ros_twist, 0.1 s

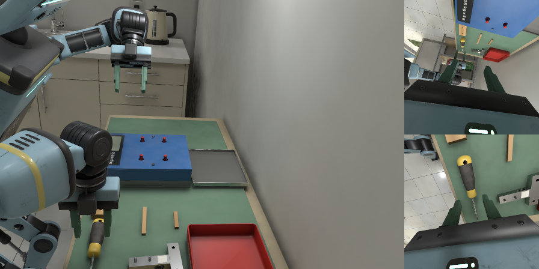R 359 -348 881, 1 1 -100, 100 0 1, 49. L 419 -6 1083, 0 -71 -71, 100 -1 1, 60. Base. Camera 463 -920 1393, 17 89 -43, 99 -14 9

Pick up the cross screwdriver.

right_twist: {linear: {x: 0.006, y: 0.008, z: -0.107}, angular: {x: 0.00, y: 0.00, z: -0.04}}
right_gripper: {position: 0.049}
left_twist: {linear: {x: 0.000, y: 0.000, z: 0.000}, angular: {x: 0.00, y: 0.00, z: 0.00}}
left_gripper: {position: 0.060}
cmd_vel: {linear: {x: 0.000, y: 0.000}, angular: {z: 0.00}}
